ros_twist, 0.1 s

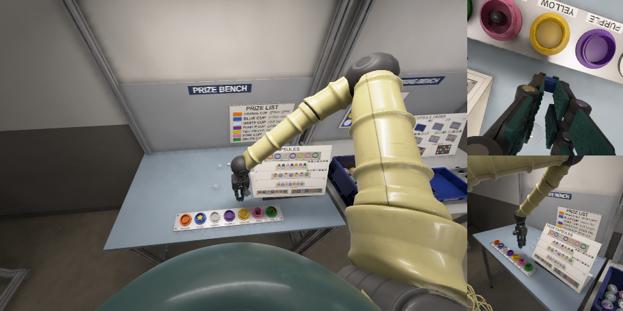R 544 -116 101, 1 0 -100, 7 100 0, 13. Base. Camera 130 -14 827, 69 -12 -71, -17 -99 0

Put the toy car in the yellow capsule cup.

twist: {linear: {x: -0.135, y: -0.019, z: -0.054}, angular: {x: 0.00, y: 0.00, z: 0.00}}
gripper: {position: 0.011}
cmd_vel: {linear: {x: 0.000, y: 0.000}, angular: {z: 0.00}}
